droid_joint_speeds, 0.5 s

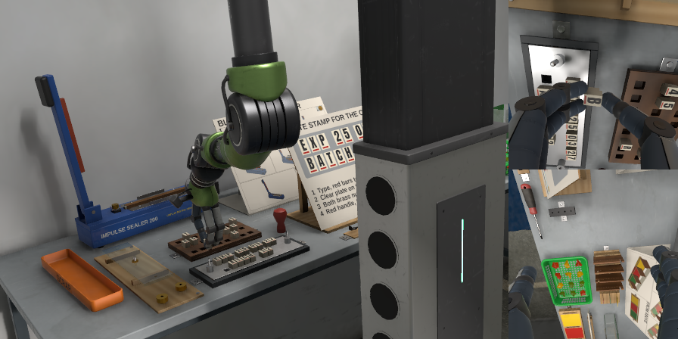R joints 42 64 22 -28 -115 -47, 528 -683 362, 0 0 -100, 100 0 0, 126, tips 0 -75 146, 12 74 147, -12 74 147. L joints -14 -14 90 -15 -38 -157, 413 152 65, 0 0 -100, 100 0 0, 15, tips 0 17 145, 12 -15 147, -12 -15 147. Torso joints 841. Base. Camera -760 778 605, 80 -53 -28, -57 -82 -9

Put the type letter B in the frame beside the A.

[0.00, 0.01, -0.03, 0.00, 0.01, 0.01, 0.00, 0.000, 0.000, 0.000, 0.000, 0.000, 0.000, 0.000, 0.000, 0.000, -0.14, -0.18, 0.04, -0.19, 0.08, 0.29, 1.00, 0.000, 0.000, 0.000, 0.000, 0.000, 0.000, 0.000, 0.000, 0.000, 0.000, 0.000, 0.000, 0.000]
